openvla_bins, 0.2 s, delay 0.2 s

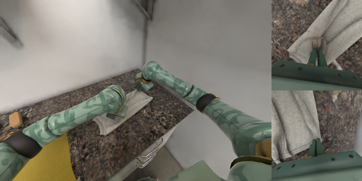R 21 -9 622, -29 45 85, -62 -76 19, 2. L -107 120 480, -15 44 88, 94 34 -2, 8. Base. Head -20 43. Camera 860, 0 -73 -68

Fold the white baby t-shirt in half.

131 130 126 128 128 128 36 132 129 127 128 128 128 36 128 128 128 128 128
